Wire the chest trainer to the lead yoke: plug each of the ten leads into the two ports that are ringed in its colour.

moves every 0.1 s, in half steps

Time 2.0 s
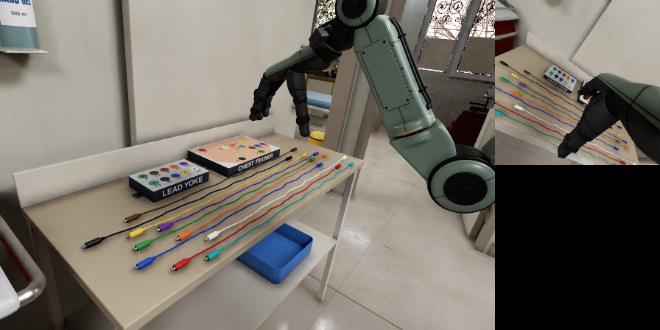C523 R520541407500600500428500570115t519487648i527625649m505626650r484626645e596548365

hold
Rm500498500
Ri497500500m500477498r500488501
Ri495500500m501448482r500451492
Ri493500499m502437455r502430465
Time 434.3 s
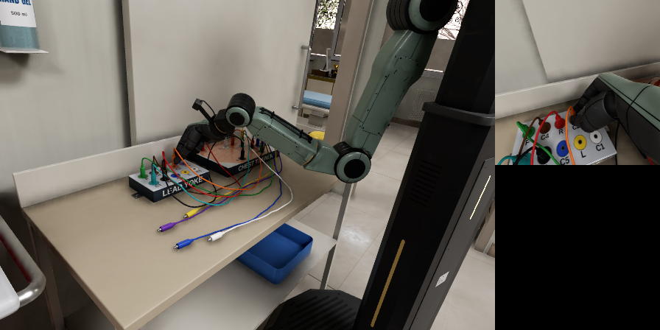C523 R454589458445581480470502595000t518544649i522568650m509554576r487552568e578575444

R500510500500502498500
hold
Rt502518494i503483493
R498506500t501508498i502492498
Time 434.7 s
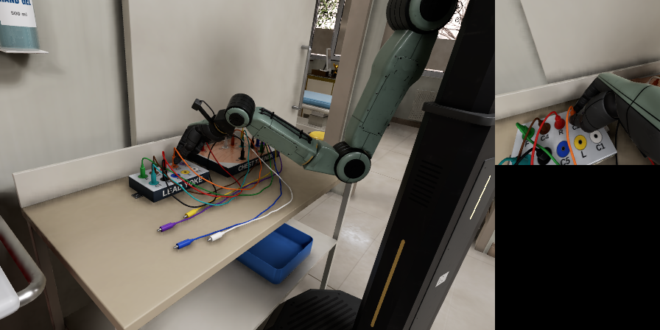C523 R454589458444581481472502596000t518544649i522568650m509554576r487552568e578575444

R498502500t500499500i500501500
R498500502
hold
R498500500500498498500t500500499i499501500
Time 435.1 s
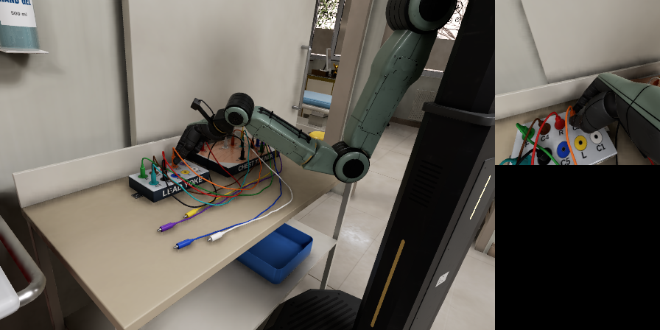C523 R453589458445581481472503596001t518542649i522569650m509554576r487552568e577575444

R498502498502494498500t500499500i499502500
R496504499504494501500t500497500i499503500
R496504499504494501500
hold
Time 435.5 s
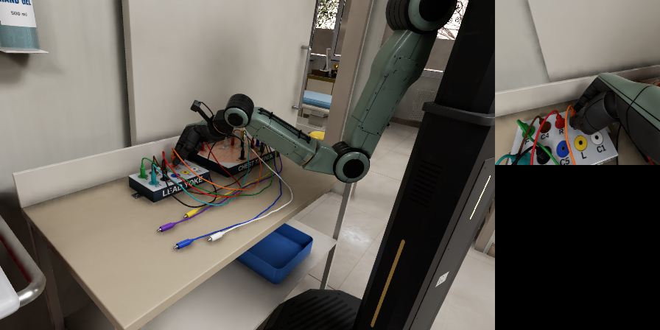C523 R453590458446582481467500595005t518540649i521572651m509554576r487552568e578575444

R500500500502498500500t501500500i500501500m500500502r500498504
Rm500500505r500497507
Rm500499505r500497508
Rt500501500i500498500m499499511r500499508
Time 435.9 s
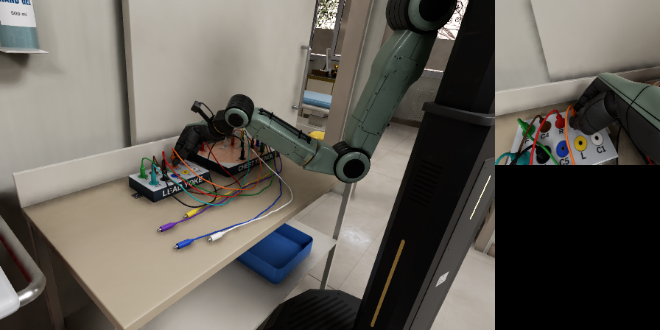C523 R453590458446582481466499594005t519539649i521573651m509554580r487549573e578575444

R498500498t501505500i501494500
R497500497i501494500r500500503
R496500499t500503500
Rt501508498i501491497r500500499
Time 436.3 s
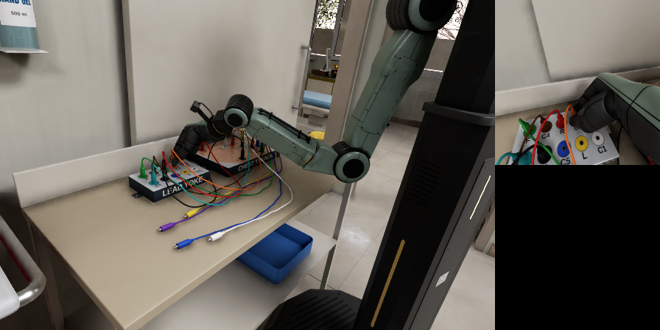C523 R452590458446582481467499594001t519542649i522570651m508553589r487548580e577575444

Rt502518493i503481492m500500496r500500497
Rt504528488i505473487r500500496
R500502500497500505500i505473488m500500496r500500496
R504504501493500513500t504528489m500500496r500500497
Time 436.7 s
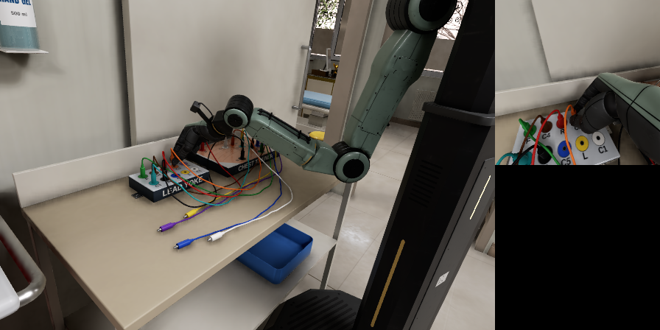C523 R452590458445581480466500594000t519543648i522568650m508553585r487549575e578575444

R506506501493500513500r500500497
R504508501m500500496r500500497
R500510500
Rt504527489i504473488m500500496r500501497
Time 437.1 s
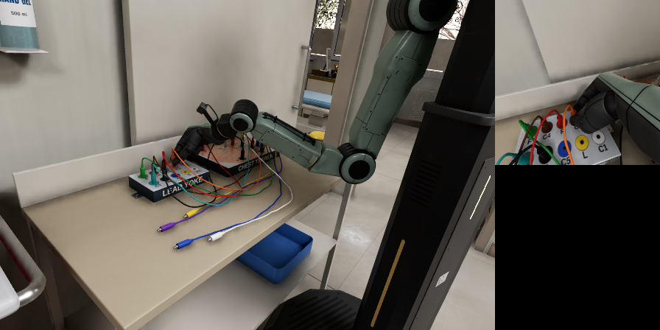C523 R453590458440577478466501594000t519543648i523568650m508553581r487549572e582576444

R500508500
Rm501500497r500501497
Rt504528489i504472487m500501497r500501498
R502508502495500505500t504531487i504469485m500501498r500501498
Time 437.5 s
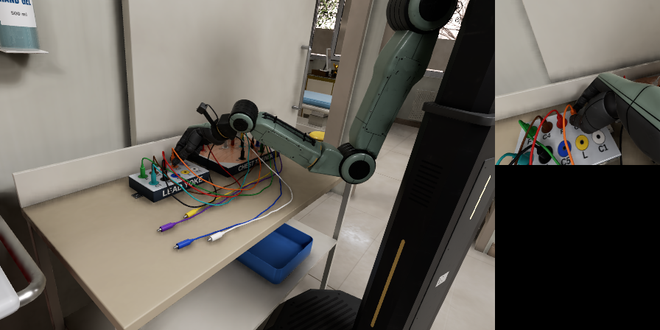C523 R453590458440577478466501594000t519543648i523568650m508553577r487550568e582576444

R505508503489500512500i505469485r500502499
R505510503490500510500
R502510502495500505500
R500512498
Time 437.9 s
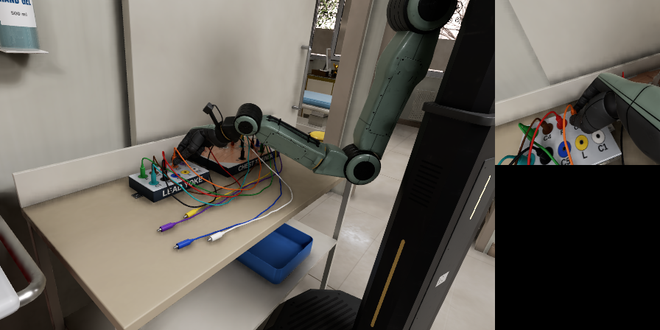C523 R453590458435571473466504594000t519543648i522568650m508554576r487552567e586577445

R500514498
hold
hold
hold
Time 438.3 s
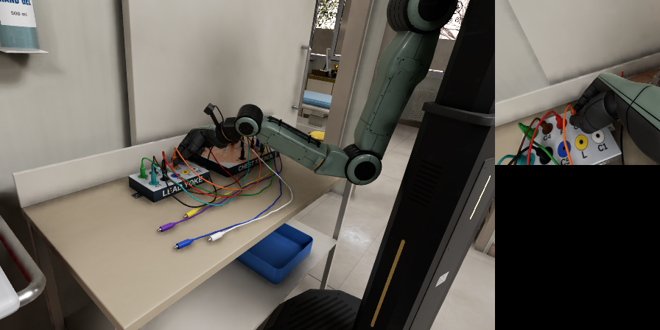C523 R453591458434570473466504594000t519543648i522568650m508554576r487552567e586577445

R498516498t505534484i506466483
R497518497t506536483i507464482
R498520498t506537483i507464481
R498522498t505536483
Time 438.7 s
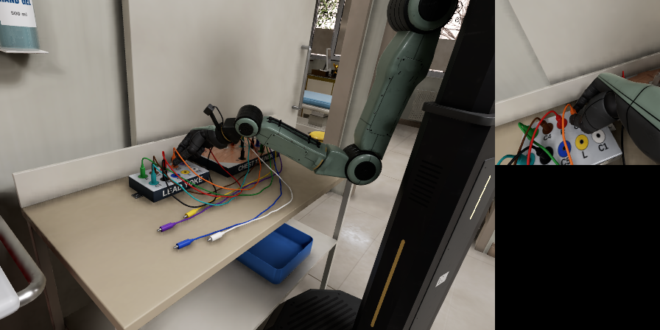C523 R453591458434570473466504594000t520544648i522568650m508554576r487552567e587577445

hold
hold
R497522497t505539481i508461479
Rt506541480i509459477
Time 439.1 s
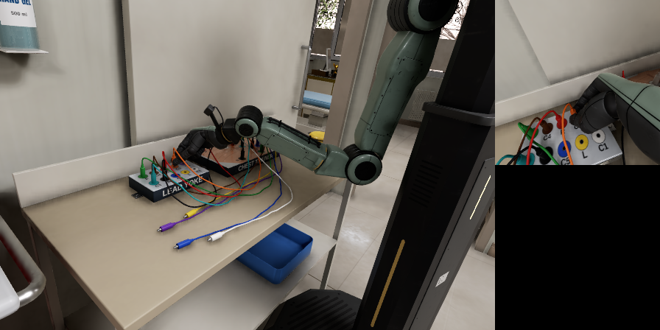C523 R453592458434570473466504594000t520544648i522568650m508554576r487552567e587577445

R495520495t506541479i509458476
R495520495
hold
R499520496
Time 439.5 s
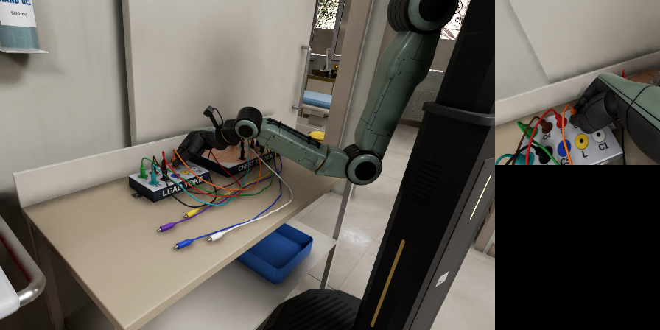C523 R453592458434570474466504594000t519544648i522568650m508554576r487552567e587577445

R501520496
R500520498
R502520498
R502518500
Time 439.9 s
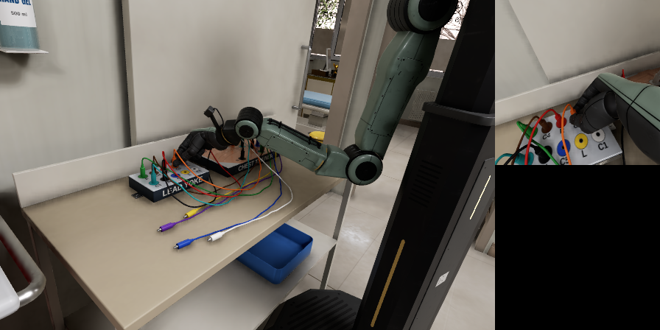C523 R453592458434570474466504594000t520544648i522568650m508554576r487552567e587577445

R500520498
R497520495
hold
hold
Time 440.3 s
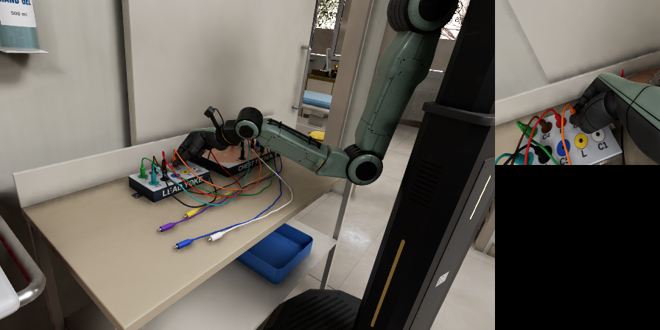C523 R453592458434570474466504594000t520544648i522568650m508554576r487552567e587577445

R497510497t502522492i504477491
R498502498t500501500i500499500
Rt500499500i500501500
R498502498
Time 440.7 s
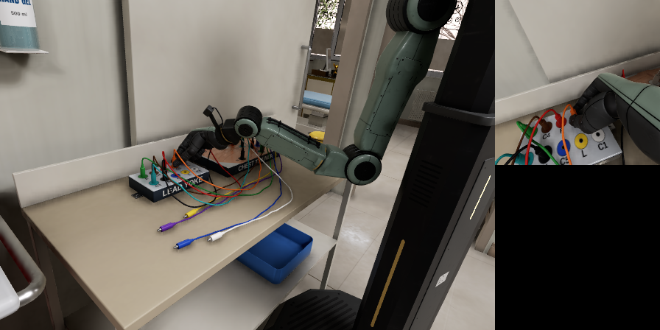C523 R453592458435571473466504594001t520542648i522571651m508554576r487552567e587577445

R502496498t500500499i500500499
R508490500t500499499i500500499
R516482502500494498500t500496500i499503499m500500501r500500501
R524474501503488495500t500495501i499504500m500500502r500498505
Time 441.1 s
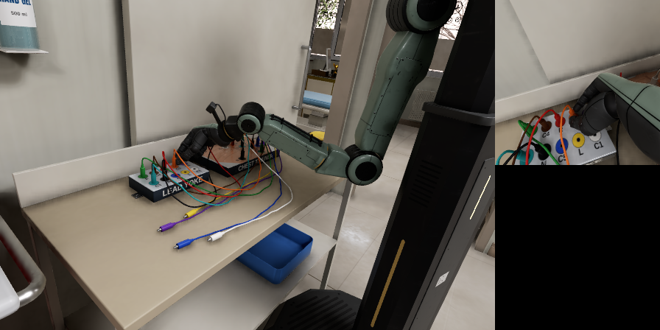C523 R455590458436572472465504593003t520541648i521572650m508554576r487552568e588577445

R528468494506478491500i499504500m500499508r500499506
R528468484507468487500i500502500m500499505r500499506
R524468475512458482500m500499508r500499506
R520470466517448479500i500499500m500500506r500498505
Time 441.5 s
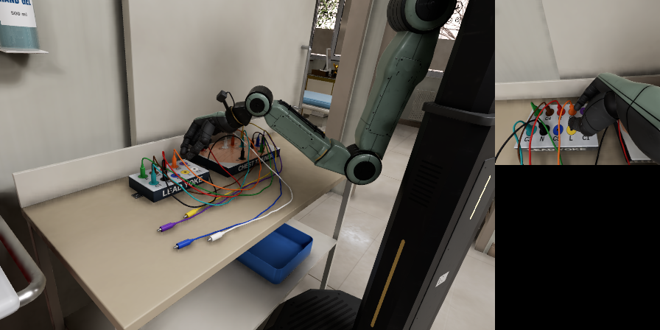C523 R463582453454581463440503580008t520537649i521576650m508552585r487550577e587577446

R516476458519444482500m500500506r500498504
R512478456520444484500r500499502
R511482453522444485500
R510484449524444487500
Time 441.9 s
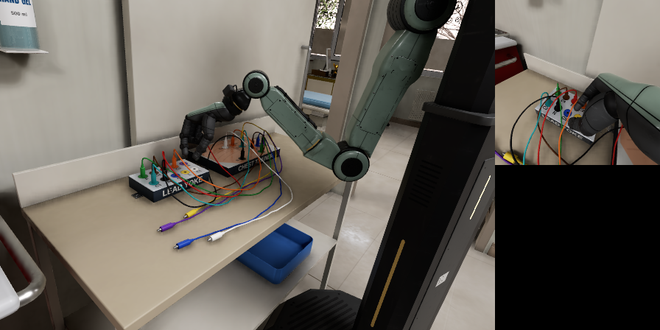C523 R467578443481591464412501548008t520537649i521575650m508552589r487548579e579575447

R510488449525444489500
R510490449527444492500
R510492447526444496500
R512492449525446500500
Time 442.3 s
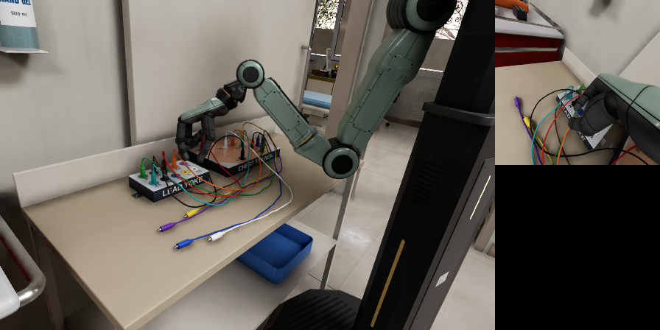C523 R470577432498598479400499507008t520537649i521575650m508552589r487548579e571574446

R512494447526446502500
R514496448526444504500
R516498450525444508500
R516500450524446512500
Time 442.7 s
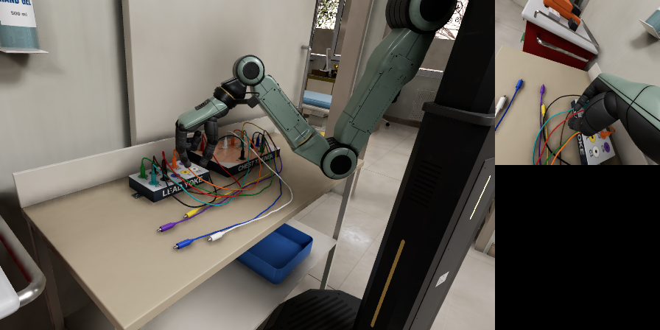C523 R473576422498600499406497465008t520537649i521575650m508552589r487548579e568573443

R517502451522446513500
R517502453521446515500
R519504455519446517500
R520508455518446519500
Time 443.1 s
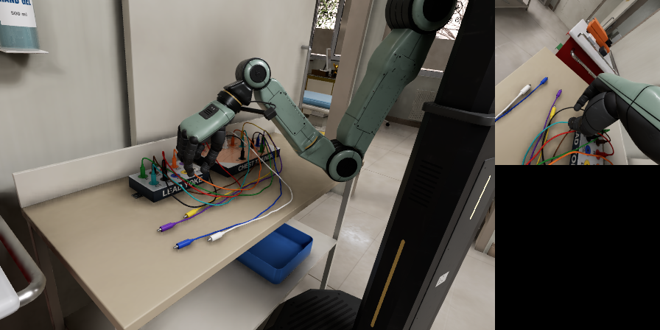C523 R476577412483598512430496429008t520537649i521575650m508552589r487548579e570573441

R520510457515444522500
R520510459511444523500
R521512462509446525500
R519514463506446526500
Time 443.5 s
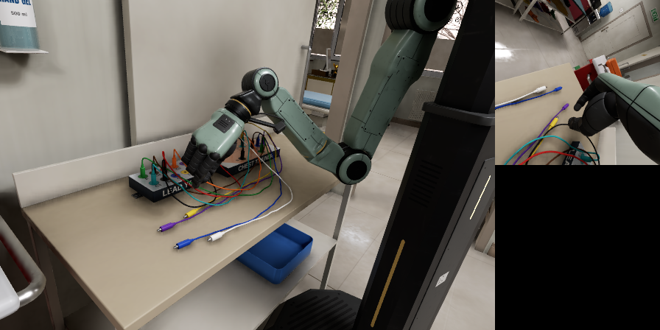C523 R480579402460591509467494406008t520537649i521575650m508552589r487548579e577575441

R518518465504446526500
R516520467502446527500
R513522468498446526500
R511526470494444525500
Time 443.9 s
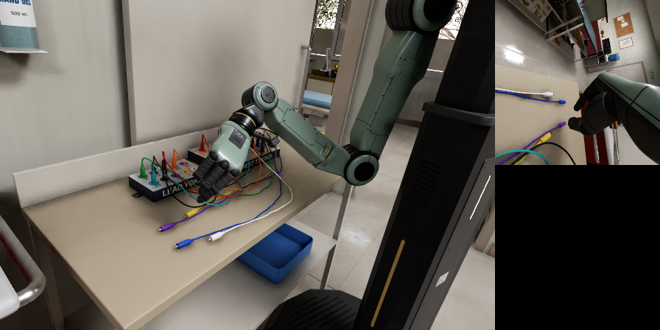C523 R483583394442581489509493401008t520537649i521575650m508552589r487548579e583576442

R508530473492444527500
R504534474490446526500
R500540475486446524500
R495544478485448521500
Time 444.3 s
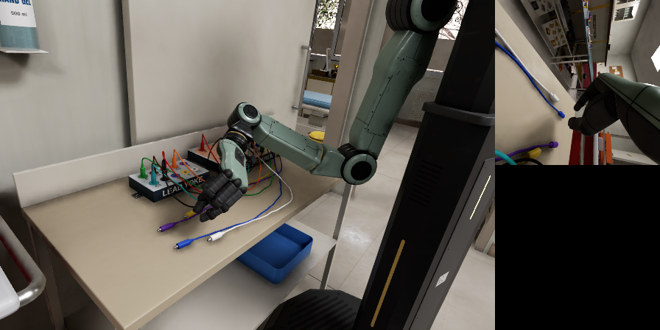C523 R483590386439566456551490414008t520537649i521575650m508552589r487548579e582576443

R491540484488458518500
R492530490491470512500
R493522494494480507500
R495514497497488503500
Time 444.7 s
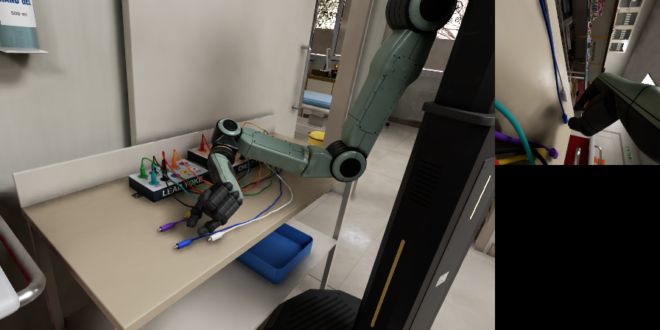C523 R481596384445557440568490428008t520537649i521575650m508552589r487548579e575575443

R498508498498494502500
hold
hold
hold
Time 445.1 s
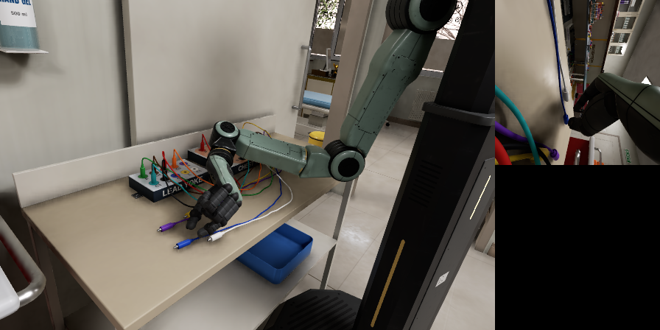C523 R481597383445557438570489429008t520537649i521575650m508552589r487548579e574574443

R490512491502500498500t500499500i500501500
R481522483
R481524483
R483522486
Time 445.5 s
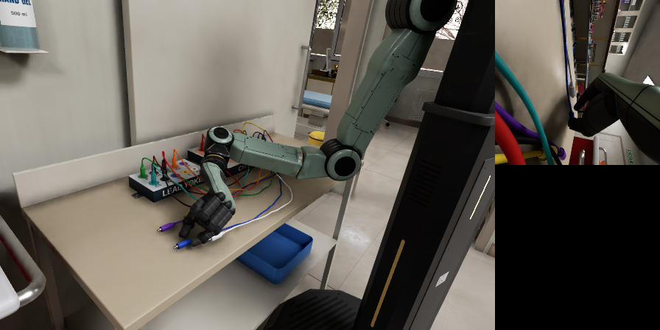C523 R478601380446558439570490429009t520536649i521576650m508552589r487548579e571574443

R488516491
R495510495
R498508498
Rt503498501
Rt504498501
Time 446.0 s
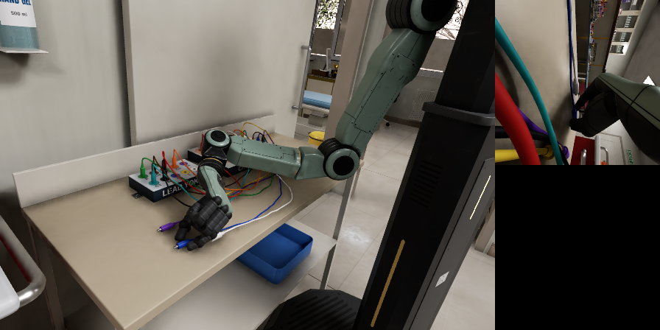C523 R476603379446557439570490429008t516537648i521576650m508552589r487548579e569573442

Rt505498501
Rt504500501i500499500
R500506498t503504500i500496500
Rt503505500i500496500
Rt503505500i500495500
R502504498t504505500i501495500
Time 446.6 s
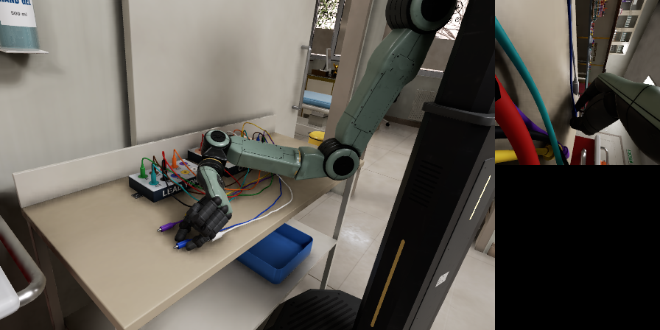C523 R476603379445557439570490429004t516540649i521573650m508552589r487548579e569573442

Rt503505500i501494500
Rt503505500i501493500
Rt503502500i501496499
R500506500t503506498i501493497m500500499r500500499
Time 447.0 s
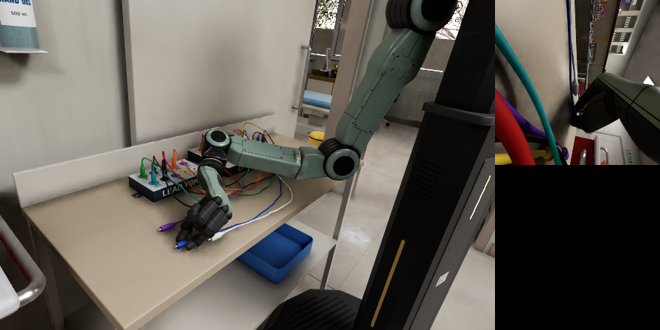C523 R477603379446557438570490429000t517542649i521570652m508552589r487548579e569573442

Rt503510496i502489495m500500496r500500496
Rt503512496i502487495
Ri502487496m500500496r500500496
R502502502i502486496m500500496r500500497
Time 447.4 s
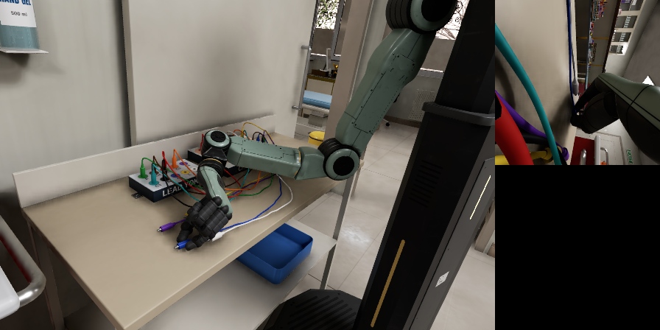C523 R477603379446557438570490429000t517544648i521570650m508553585r487548575e569573442

R503492505502502498500t503511497m500500496r500500497
R505478507502506498500m500500496r500501497
R508462510505512497500t502509498i501491497m500500496r500501497
R513452515508522494500t502505498i501495498r500501497
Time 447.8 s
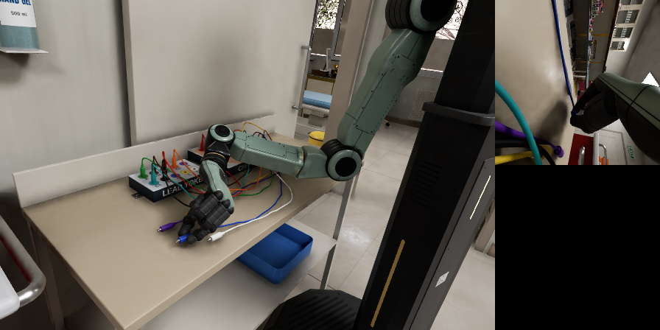C523 R478598380444559442566490425000t518543648i522569650m508553580r487549571e572574442

R514448520510538490500m500501497r500501498
R513448524513550487500t502507498i501493498r500502499
R511452525512556482500t501506499i501494499m500501500
R509460525509558479500m500500501
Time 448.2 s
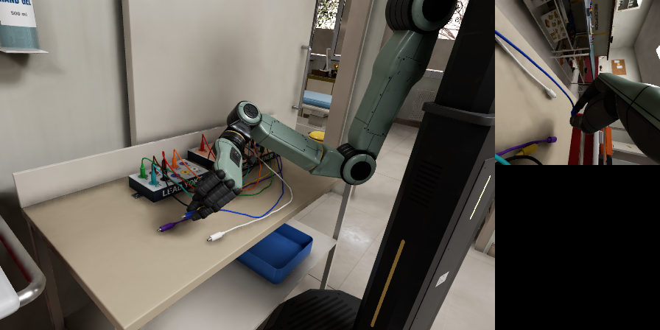C523 R480588386436569466540493409000t518542648i522569650m508554577r487551569e582576443

R507466524507558479500
R503470523505558479500t501508498i501493498
R502474525503558478500i501494498
R500476527501558478500t501506498
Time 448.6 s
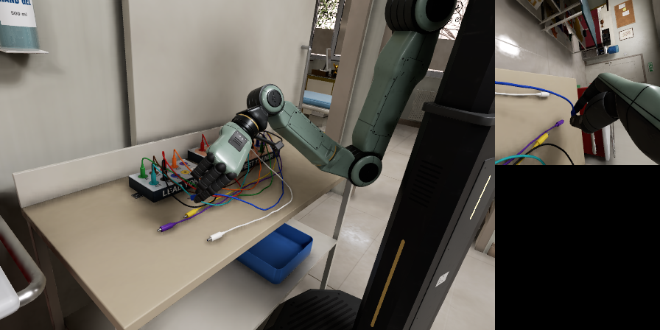C523 R481581394442581502490495401000t518543649i522569651m508554578r487551569e585576442

R496478526499558479500t502507498i501493497
R494480527495558478500t502509498i501492497m500500499r500500499
R491482529493558478500t502510497i501491497m500500498
R489484530490558479500t502512497i501490497
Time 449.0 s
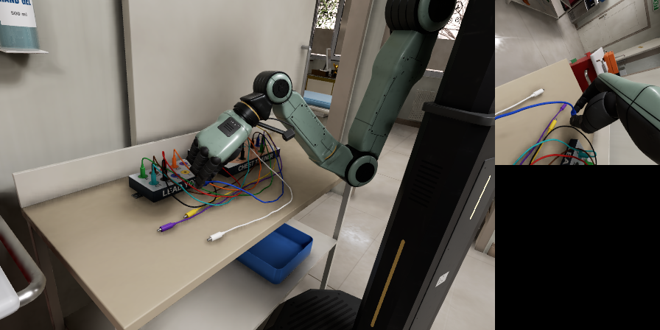C523 R481577401462590521447497415000t518543649i522569650m508554577r487551568e580575439

R487484532488558481500t502513496i502488496
R486486534486558482500t502511497i502489497r499500499
R484488535483558484500t502512496i502488496
R481490537483558486500
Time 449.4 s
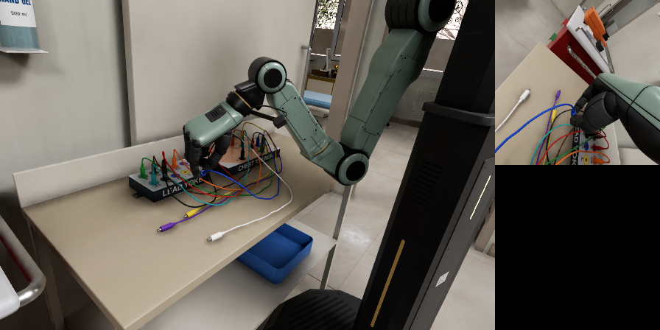C523 R479574408485597521415499447000t517543648i522569650m508554576r486551568e572574436

R481494537482556488500
R481496537480556489500t503513496
R480496541477558493500t503511497i502490497m500500499
R478496540477558495500t502510497i501491497
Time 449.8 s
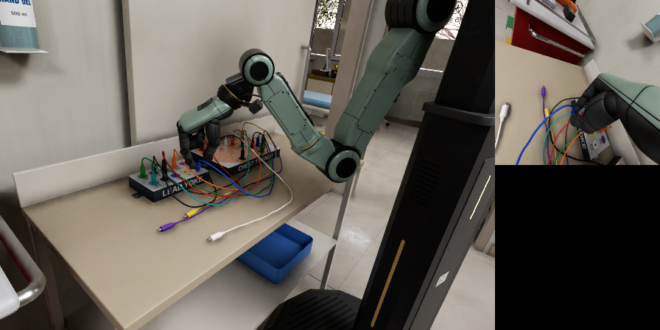C523 R475573416500600508401501489000t517543648i522568650m508554576r486551567e566572436

R478500540478556499500t502506498i500495498
R477500540477556501500t502507498i500494498m500500501r500500501
R478502540476556505500t502509498i501492498
R478506540478556507500t502510497i501491497
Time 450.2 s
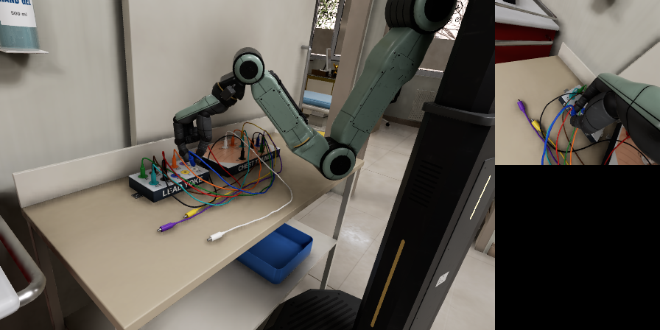C523 R470573425499599488405503532000t517543648i521569650m508554576r486551568e564571438

R481510539477556509500t503511497i502489496r500500499
R481512539478556514500t503512497i502488496m500500499
R481516539479556518500t503513496i502488496
R481520537481556522500
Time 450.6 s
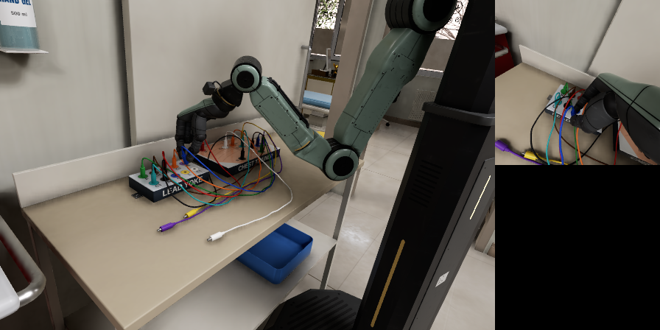C523 R465576433482595475427504569000t517543648i522568650m508554576r486551567e568573440

R479528536482554525500
R478534534484550525500
R482530525488540524500
R486526515494528519500
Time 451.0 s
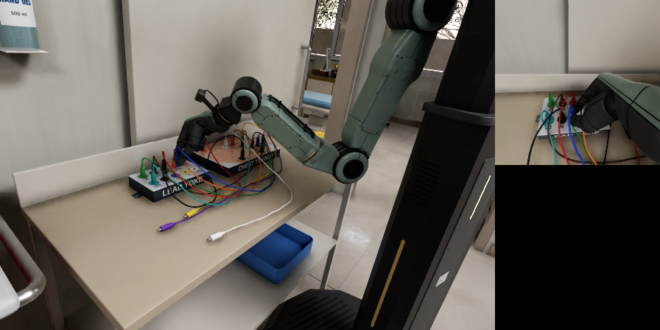C523 R459582440456586475456504590000t517543648i522569650m508554576r486551567e576575441

R491522510497518514500t503510497i502490497
R494514507500510508500t503507498i501492498
R497506503501504504500t503506499i501494498m500500501r500500501
Rm500500502r501500502
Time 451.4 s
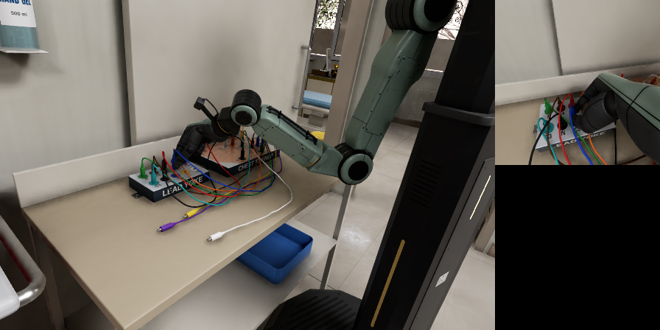C523 R457585442447582479465502594000t518543649i522569651m508554576r486551567e578575441

Ri501493498
Rt502507498m500500502
R502502500498500500500t502508498i501492498
R501508504496500499500t502509497i501491497
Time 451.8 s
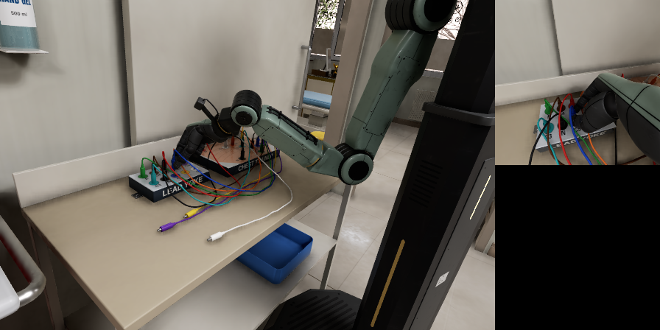C523 R457585442447582478465502594000t518542649i522568651m508554578r487551569e579575441

R502512509494500499500m500500499r500500499
R502510509494500499500m500500498
R503508505
R502508502
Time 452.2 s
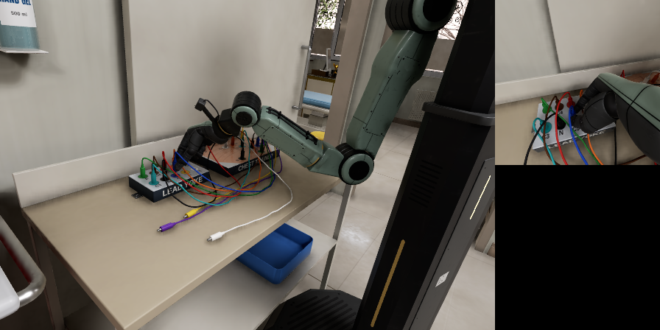C523 R458587443448582475465506593000t518542649i522568650m508554577r487551568e580576442

R500510500
R500510500
R500508500
R500506500
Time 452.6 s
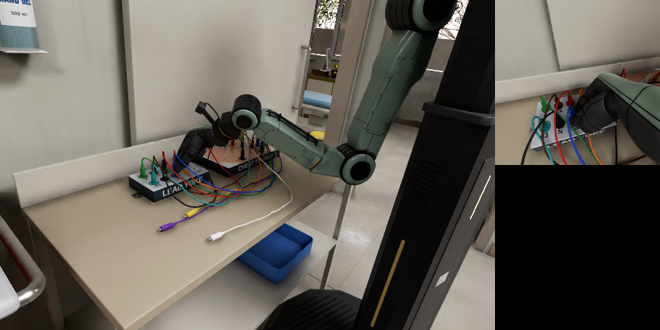C523 R458589444448582475465506593000t519542649i522568650m508554576r487551568e580576442

R500506500500500500500t502511497i502490497
Rt502513497i502489497
Rt502514496i502487496
R500504498t502517495i502484494
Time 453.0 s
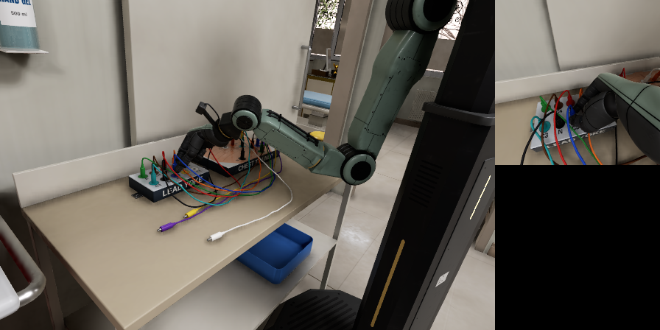C523 R458589444447581475465505593000t519543649i522568651m508554576r487551568e581576442

R500508498502504500500t502520493i503481492
R500510498502510500500r499501499
R503512497500516500500
R501512494500520500500m500500499
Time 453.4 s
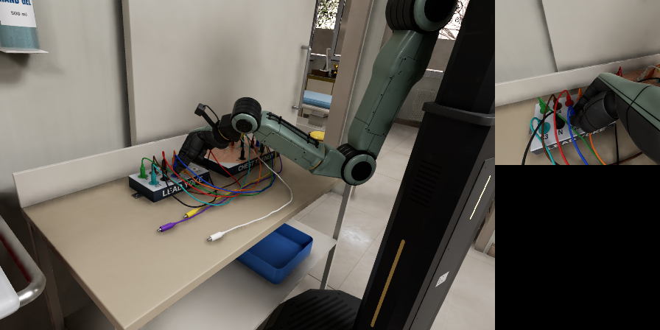C523 R458590443445581480471504596000t519543649i522567650m508554576r486552567e580576441

R501512494500522498500
R501512496500520498500
R498510498500512498500
R498510498
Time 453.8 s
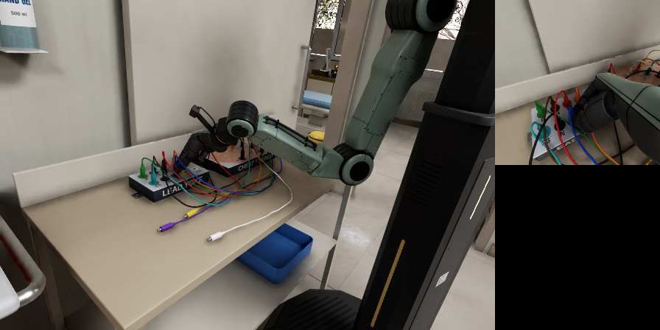C523 R458590443442581487484504599000t519543649i522567650m509554576r486552567e577575440

hold
hold
R498506500i503482493
R498502500t502513496i502488496m500500502r501498503
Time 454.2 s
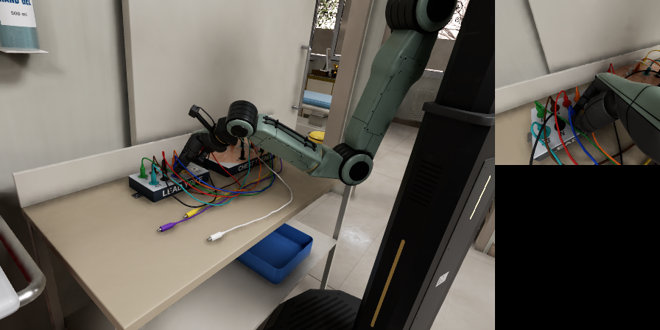C523 R458590443442581488485504599000t519543649i522567650m509554576r486552567e577575440

R498502502t501503499i500499499m500499505r501497508
R498502500t501497500i500505500m499499512r501497512
R498502500502498498500t500497500i499505500m499499507r500498508
R496500499504494499500t500497500i499505500r500500505
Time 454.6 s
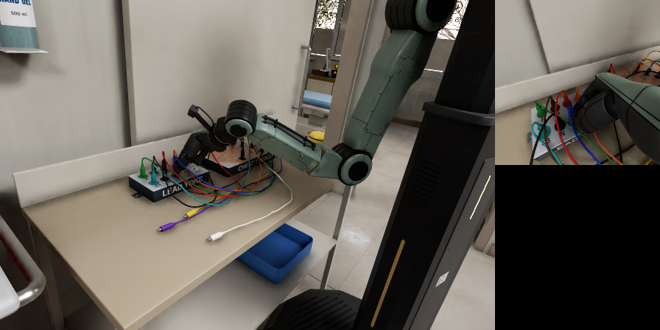C523 R458590443443581488484504599002t519541649i522571650m508552585r487548578e577575440

R497498497504494499500i499503500m500500503
R498498498504494499500i500501500r500500501
R498500500504496501500
Rm500500502
